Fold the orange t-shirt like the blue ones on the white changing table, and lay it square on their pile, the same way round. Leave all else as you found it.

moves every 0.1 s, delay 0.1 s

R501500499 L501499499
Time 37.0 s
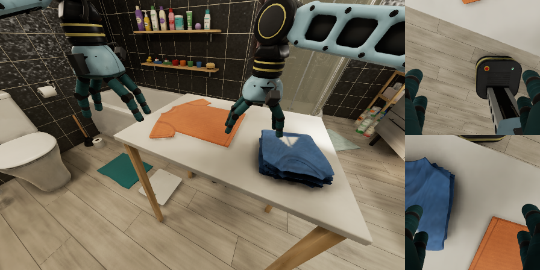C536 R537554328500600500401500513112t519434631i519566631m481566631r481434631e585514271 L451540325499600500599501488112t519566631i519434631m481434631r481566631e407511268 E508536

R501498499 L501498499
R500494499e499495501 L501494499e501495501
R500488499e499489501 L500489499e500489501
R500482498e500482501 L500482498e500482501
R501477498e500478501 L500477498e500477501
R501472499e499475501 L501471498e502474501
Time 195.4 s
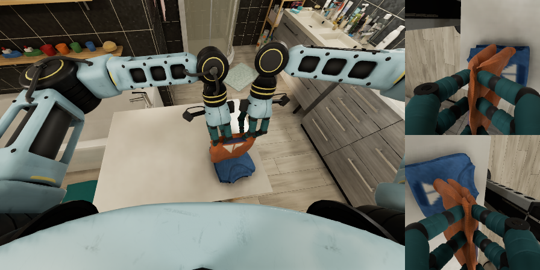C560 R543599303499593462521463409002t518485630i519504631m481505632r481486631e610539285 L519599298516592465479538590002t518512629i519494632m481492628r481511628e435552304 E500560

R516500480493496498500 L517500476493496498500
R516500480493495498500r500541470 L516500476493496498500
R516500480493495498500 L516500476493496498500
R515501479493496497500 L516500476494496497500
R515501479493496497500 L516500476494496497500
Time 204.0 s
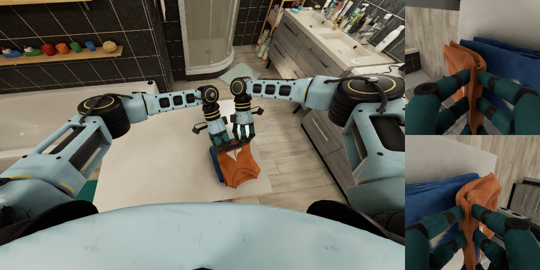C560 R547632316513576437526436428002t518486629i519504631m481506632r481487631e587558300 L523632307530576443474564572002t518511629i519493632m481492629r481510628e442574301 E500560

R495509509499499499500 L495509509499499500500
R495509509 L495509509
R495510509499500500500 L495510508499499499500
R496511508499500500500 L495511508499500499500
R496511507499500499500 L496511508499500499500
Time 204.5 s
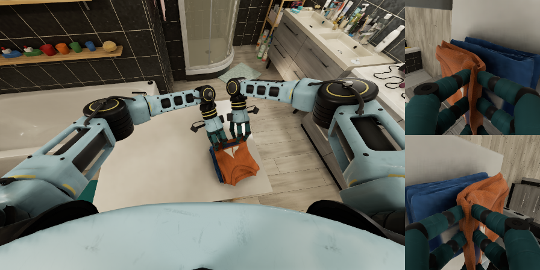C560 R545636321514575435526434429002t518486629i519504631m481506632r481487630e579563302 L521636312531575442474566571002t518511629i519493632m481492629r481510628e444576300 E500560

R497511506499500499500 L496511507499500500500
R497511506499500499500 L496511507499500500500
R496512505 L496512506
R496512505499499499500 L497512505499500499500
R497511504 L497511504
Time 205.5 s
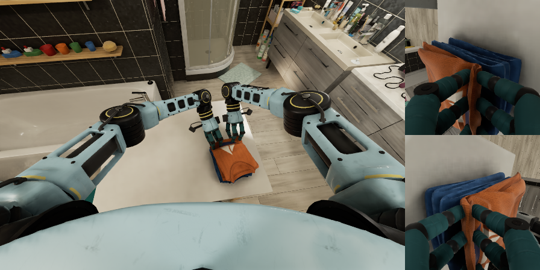C560 R543645326515573433525432432002t518486629i519504631m481506632r481487630e567571302 L519645317532573439475568569002t518511629i519493632m481492629r481510628e451579298 E500560

hold
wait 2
R500500499t500524487i500465471m500461468r500537474 L499499499t501478488i500538469m500529479r500472482
Rt500511495i500484488m500482486r500520489 L499499500t501491496i500518487m500513492r500487494
R500499500501499500500t500495501i500511499m500509498r500496499 L499498501501500501500t501508501i500492497m500491501r500508502
R500498500502499501500t500488502i500521500m500520499r500487501 L499498501502500501500t501515503i500482499m500483503r500516504
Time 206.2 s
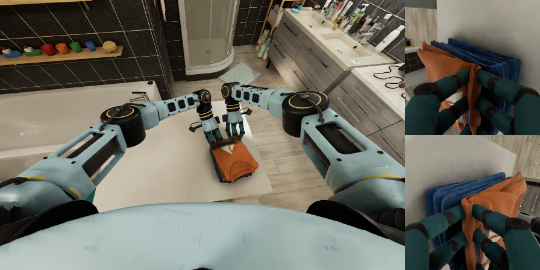C560 R543646326515573433525432431004t518486629i519506631m481507632r481487630e567571302 L519645317532573439475568569004t518511629i519492632m481491629r481511628e451579298 E500560

R499497501502500501500t500486502i500523500m500521499r500484501 L498497501502500501500t500517502i500480499m500481502r500518503
R499497500502501501500m500518499 L498497500502500501500t500511502m500485502
R499497500502501501500i500507500m500507500r500495500 L498497501502500501500t500504500i500493500m500494500r500505500
R499498501502500501500t500495501i500501500m500501500 L499498501502500501500i500499500m500499500
R499498501502500501500t500498501r500502500 L499498501502500500500t500499500r500499500
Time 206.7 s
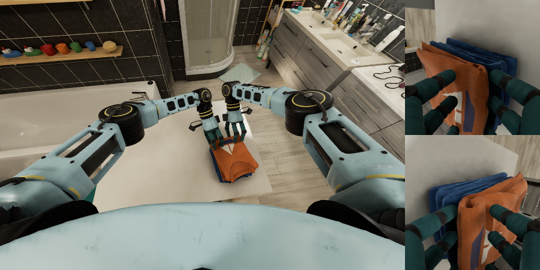C560 R543645327514575435526434429037t518474631i519528631m481528631r481473631e569570302 L519644318530575441474566571039t519527631i519472631m481473631r481527631e450578299 E500560

Rt500505499i500492498m500492498r500509498 L499498500502501500500t500499500m500501500
Rt500511497i500485496m500486496r500515496
Rt501500500i500500501m500500501r500499501 L499499499
Rt500496501
Ri500508502r500492502
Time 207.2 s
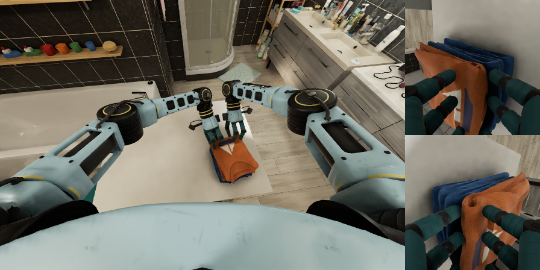C560 R542644327514576436527435429025t519478630i519520630m481520629r481480630e570569302 L518644319530576443474564572037t519526631i519473631m481474631r481527631e450578299 E500560

R500499499m500504501
hold
Rr500499500
hold
hold
R500499498
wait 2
R500499499502500500500e499496501 L499499500
R499498500503501500500 L499499501502499501500
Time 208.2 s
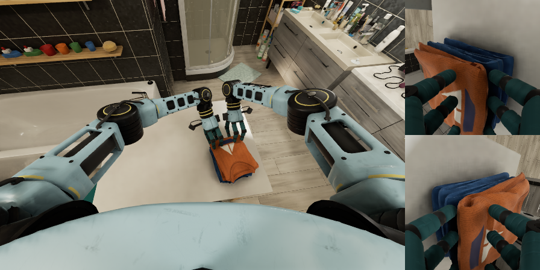C560 R542645327514576437527436428036t518474631i519526631m481526631r481474631e570569302 L518644319530576443474564572037t519526631i519473631m481474631r481527631e450578299 E500560

R498497504505501501500 L498499504504499502500
R496497507506500502500 L496498507506499502500
R495496511508500503500 L494497511508500503500
R494496513510500504500 L494496513510500503500
R494495515511500504500 L494494515511500504500
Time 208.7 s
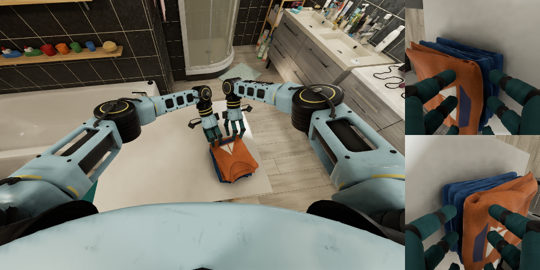C560 R541644331511583445528444422036t518474631i519526631m481526631r481474631e572566303 L517644323527582450471556578037t519526631i519473631m481474631r481527631e448575300 E500560

R494494516512500504500 L493494515512500504500
R493492516512500504500 L492493516512500504500
R493491517512500504500 L492492516512500504500
R493490516512500504500 L493490516512500504500
R494489515511500504500 L494489515511500504500
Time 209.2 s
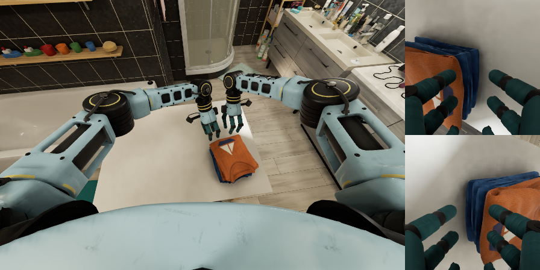C560 R538641340506592460531461414036t518474631i519526631m481526631r481474631e575562303 L514641331522592466468539586037t519526631i519473631m481474631r481527631e445570302 E500560

R495488512510500504500e507487500 L495487512510500504500
R497487509509500504500 L496487508508500503500
R497486505508500503500 L497486505507500503500
R498484504507500503500 L497484504507500503500
R498482503506500502500 L498483504507500502500
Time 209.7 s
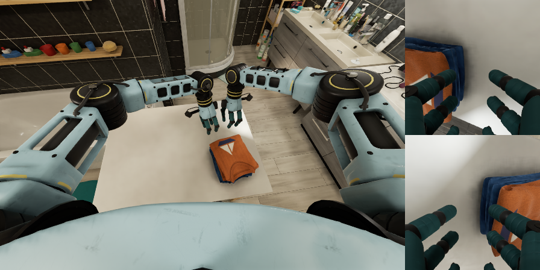C560 R536635344501596473533475409036t518474631i519526631m481526631r481474631e580556302 L512635336517596479467526591037t519526631i519473631m481474631r481527631e442564303 E500560

R498482503506500502500 L498482503506500502500
R498480502506500502500 L498480502505500502500
R498479502505500502500 L498479502505500502500
R499478502504500502500 L498478501504500502500
R499478501503500501500 L499478500504500501500
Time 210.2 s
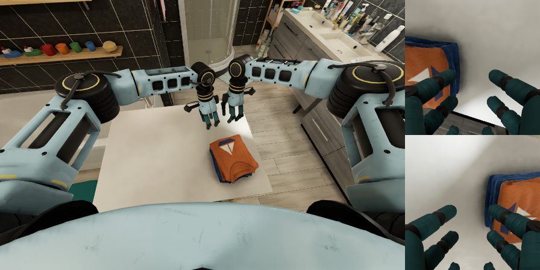C560 R535627346498598482534483407036t518474631i519526631m481526631r481474631e585551301 L511627338514598487466517592037t519526631i519473631m481474631r481527631e440558304 E500560

R499480500503500501500 L499480500
R499483499 L499483500502500501500
R499487499 L499487499
R500491499 L500491499
hold
